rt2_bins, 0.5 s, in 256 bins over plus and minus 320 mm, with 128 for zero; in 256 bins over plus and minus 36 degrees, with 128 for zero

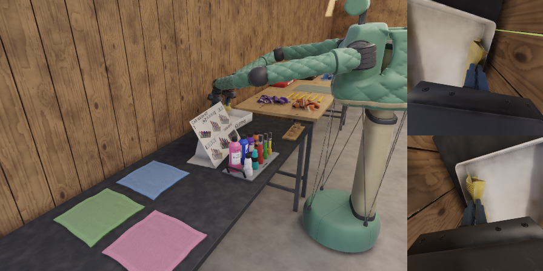R 925 -171 133, 24 -10 -97, -90 36 -26, 5. L 995 -1 133, 25 -10 -96, 89 -37 26, 4. Base. Camera 421 1911 774, 30 -87 -39, -95 -31 -5

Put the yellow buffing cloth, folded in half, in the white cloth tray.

0 117 133 122 128 128 126 240 117 132 122 128 128 128 255 128 128 128
